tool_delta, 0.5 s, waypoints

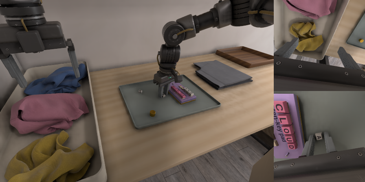R 135 405 530, 0 100 0, -81 0 -59, 27. L -215 172 292, 0 100 0, 91 0 41, 110. Camera 423, 1 59 81, 100 -1 0

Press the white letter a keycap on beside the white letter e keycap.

R500500501500500500473 L500500500
